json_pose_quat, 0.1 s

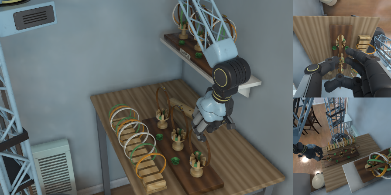R 416 -612 275, 12 31 -94, -91 42 3, 16, tips 0 -21 176, 30 18 178, 0 18 178, -30 -25 119. Base. Camera -366 -1114 949, 60 61 -51, 71 -70 0
{"arm": {"position": [0.416, -0.612, 0.275], "rotation": [0.134, -0.528, 0.832, 0.101], "gripper": 0.016, "thumb": [0.000, -0.021, 0.176], "index": [0.030, 0.018, 0.178], "middle": [0.000, 0.018, 0.178], "ring": [-0.030, -0.025, 0.119]}, "base": [0.000, 0.000, 0.000]}

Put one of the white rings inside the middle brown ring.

{"arm": {"position": [0.398, -0.604, 0.283], "rotation": [0.144, -0.468, 0.866, 0.097], "index": [0.030, 0.018, 0.179], "middle": [0.000, 0.019, 0.178]}}
